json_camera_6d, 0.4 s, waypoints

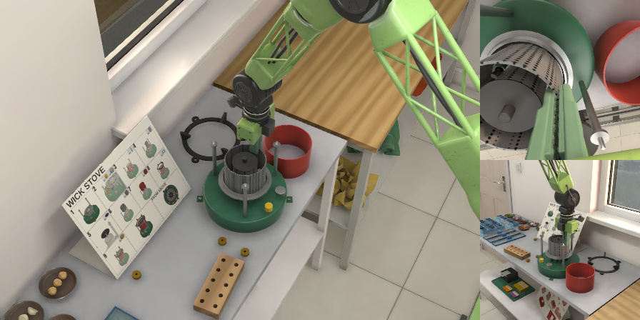R 39 -21 1756, 0 66 75, 50 -65 57, 2. Base. Camera 1445, 0 -66 -75
{"arm": {"position": [0.039, -0.021, 1.756], "rotation": [-0.864, -0.381, 0.330, 0.504, -0.649, 0.570], "gripper": 0.002}, "base": [0.000, 0.000, 0.000]}

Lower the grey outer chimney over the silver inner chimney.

{"arm": {"position": [0.040, -0.039, 1.744], "rotation": [-0.870, -0.374, 0.320, 0.492, -0.652, 0.577], "gripper": 0.018}, "base": [0.000, 0.001, 0.000]}
